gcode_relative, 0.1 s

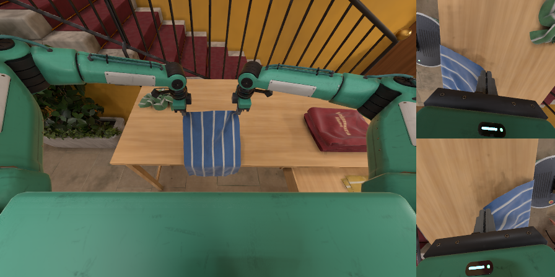R 598 -147 1032, 11 0 -99, -99 -1 -11, 3. L 592 117 1033, 12 0 -99, 99 0 12, 2. Base. Head 0 57. Camera 126 0 1532, 54 0 -84, 0 -100 0

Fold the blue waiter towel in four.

T1 G91 G1 X15.5 Y-0.1 Z-6.7 A0.0 B-0.9 C0.0 S2.5
T2 G91 G1 X16.1 Y-0.7 Z-6.3 A0.0 B-0.5 C0.1 S2.1
